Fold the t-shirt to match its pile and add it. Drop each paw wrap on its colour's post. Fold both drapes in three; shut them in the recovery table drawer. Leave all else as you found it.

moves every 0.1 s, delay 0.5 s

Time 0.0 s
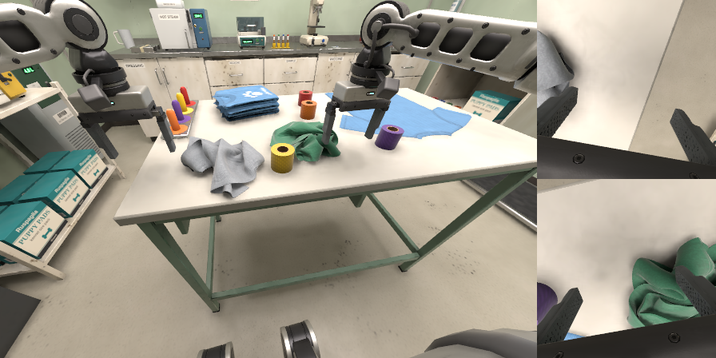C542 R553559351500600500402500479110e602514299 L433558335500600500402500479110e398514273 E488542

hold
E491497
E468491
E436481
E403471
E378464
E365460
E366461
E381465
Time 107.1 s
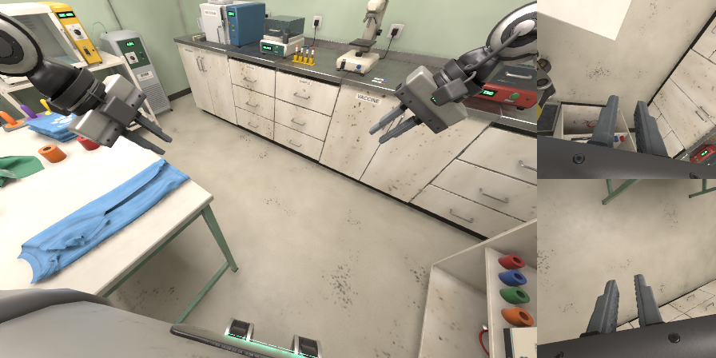C548 R565562336459588522425453547020e619524265 L447562328540588524537460584020e375529262 E511549

L499500500 B488500462
B491500470
R500500501 B493500477
B495500484
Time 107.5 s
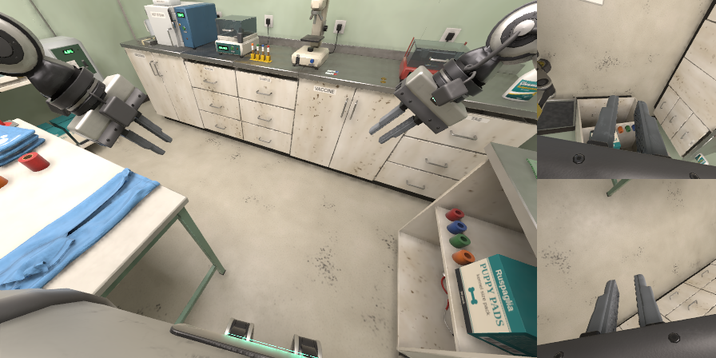C548 R565562336459588522425453547020e619524264 L447562328540588524537460584020e376529262 E511549

R499500501 L499500500 B497500492
R499500500 B502500498
B509500501
L500501501 B518500501
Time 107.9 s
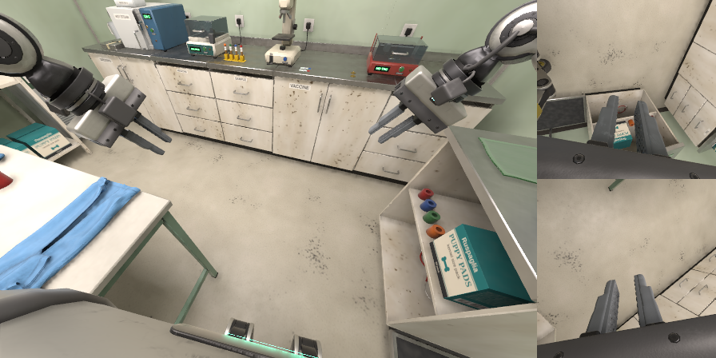C548 R565562337459588522425453547020e620524262 L447562328540588524537460584020e376529263 E511549

B526500500
B535500500
B542500501
B549500501
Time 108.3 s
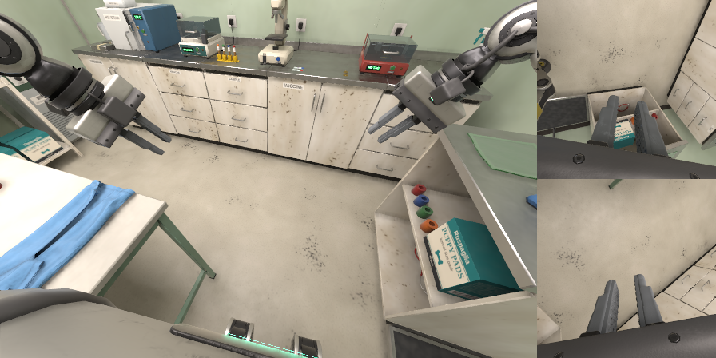C548 R564562337459588522425453547020e620524261 L446562328540588524537460584020e376529263 E511549

B555500500
B560500500
B564500501
B567500501
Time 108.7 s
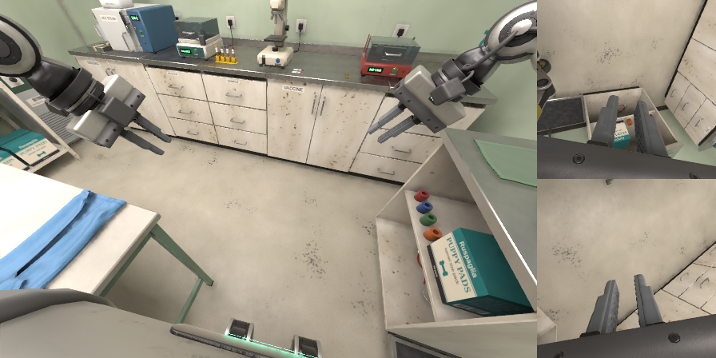C548 R564562337459588522425453547020e619524259 L446562328540588524537460584020e376529261 E511549

B569500501
B569500501
B569500501
B568500501
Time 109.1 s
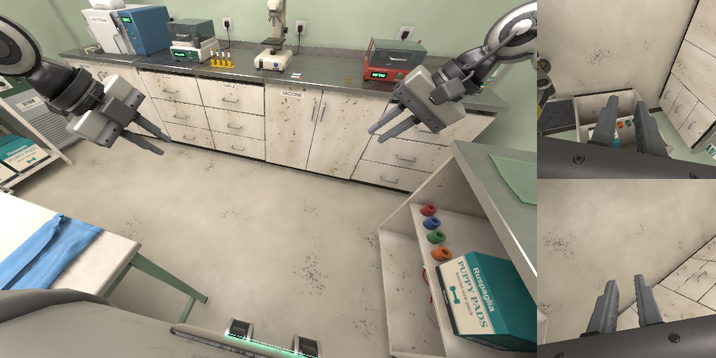C548 R564562337459588522425453547020e619524258 L446562328540588524537460584020e375529260 E511549

B565500501
B562500501
B557500500
B551500500
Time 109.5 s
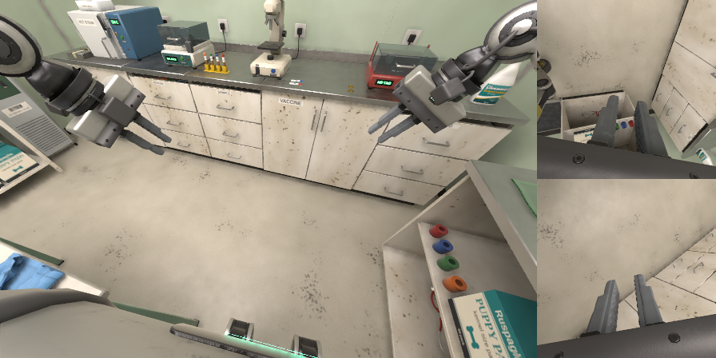C549 R564562337459588522425453547020e619524257 L446562328540588524537460584020e375529260 E511549

B545500501
B538500501
B530500500
B522500500
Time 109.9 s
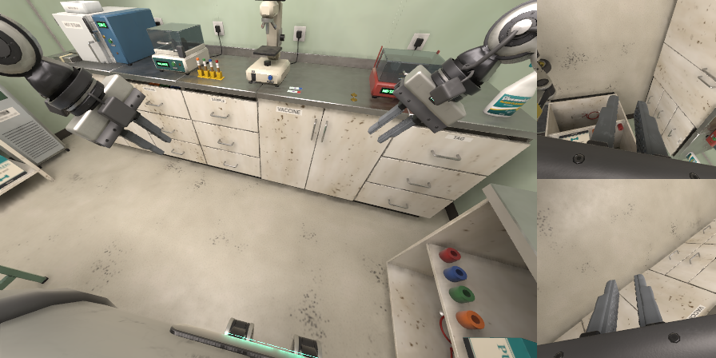C548 R564562337459588522425453547020e619524258 L446562328540588524537460584020e375529260 E511549

B513500500
B505500501
B504501504
B509501510
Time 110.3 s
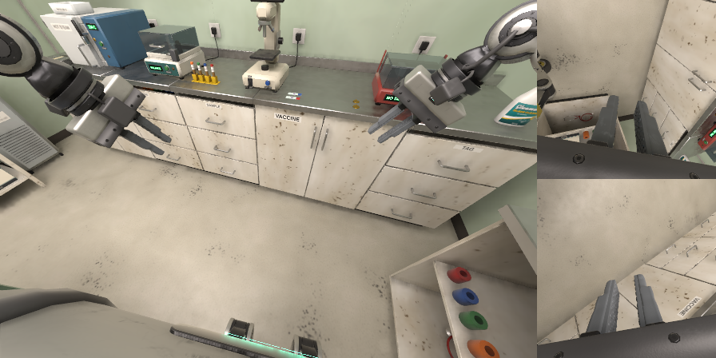C549 R564562337459588522425453547020e619524259 L446562328540588524537460584020e376529261 E511549

B517500517
B524500523
R500501501 L500500501 B530501529
L499500500 B536501536
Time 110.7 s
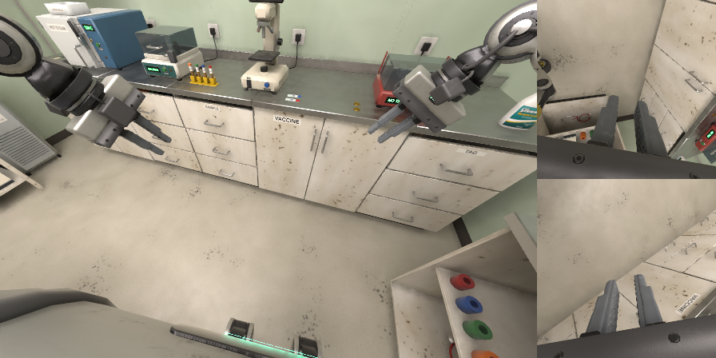C549 R564562337459588522425453547020e620524261 L446562328540588524537460584020e376529263 E511549

B542501542
B547502547
R500501501 B552503552
R499500501 B556503557
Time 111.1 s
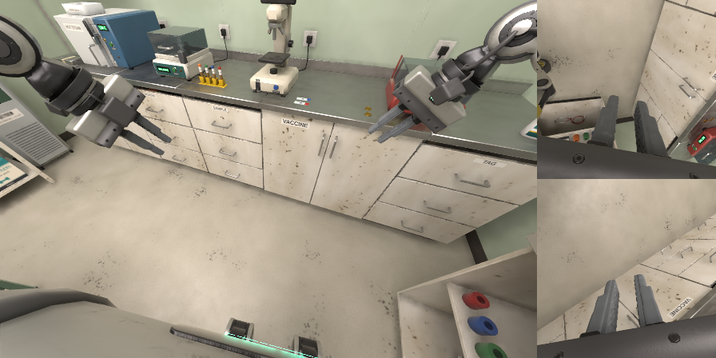C548 R564562337459588522425453547020e620524258 L446562328540588524537460584020e376529263 E511549

B560503561
B563504564
L499500500 B566504566
B569504569
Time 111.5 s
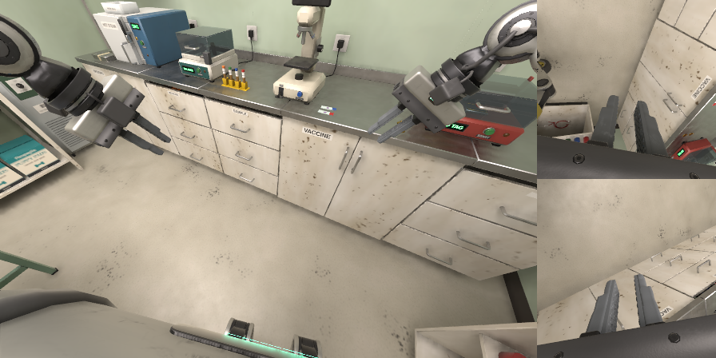C548 R564562337459588522425453547020e620524256 L446562328540588524537460584020e376529263 E511549

R499500501 B571504571
B572505572
R499500500 B572505573
L499501500 B572505573
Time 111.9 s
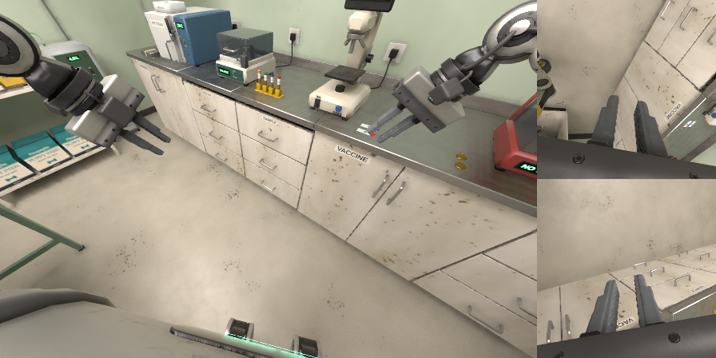C548 R564562337459588522425453547020e620524255 L446562328540588524537460584020e376529263 E511549

B571505572
B570505570
B568505569
B565504566
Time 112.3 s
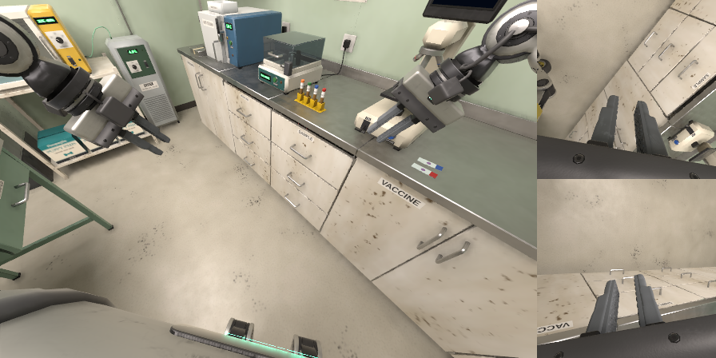C548 R564562337459588522425453547020e619524254 L446562328540588524537460584020e376529262 E511549

B562503563
B559503559
B555503555
L500500500 B550503550
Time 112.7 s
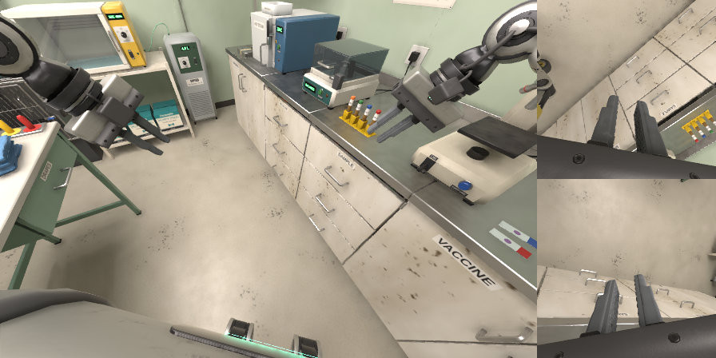C548 R564562337459588522425453547020e620524255 L446562328540588524537460584020e376529262 E511549

B544502545
B539501540
B533501534
R501500499 B528501528
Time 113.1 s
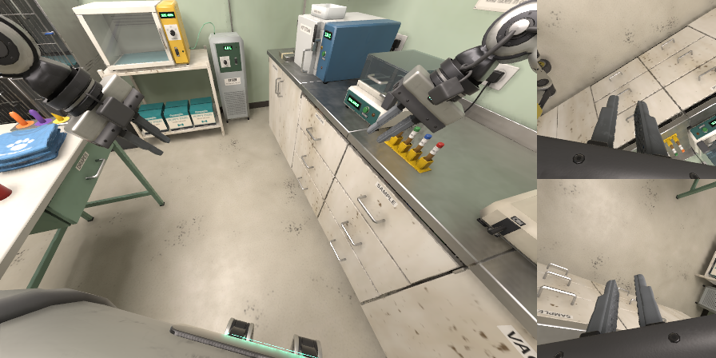C549 R564562337459588522425453547020e620524256 L446562328540588524537460584020e376529262 E511549

B521500521
B515500515
R501499499 L501499500 B508500508
L501500500
